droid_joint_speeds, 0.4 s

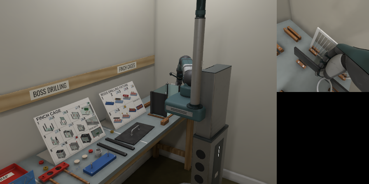R joints 53 76 43 40 29, 523 -564 106, 10 34 -93, 22 -92 -31, 0, tips 14 29 126, 21 43 117, 5 44 114. Torso joints 740. Base. Camera -614 1266 798, 63 -71 -31, -75 -66 -2

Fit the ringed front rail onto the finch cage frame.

[0.00, -0.20, 0.17, 0.03, 0.00, 0.99, 0.000, 0.000, 0.000, 0.000, 0.000, 0.000, 0.000, 0.000, 0.000, 0.000, 0.000, 0.000, 0.000]
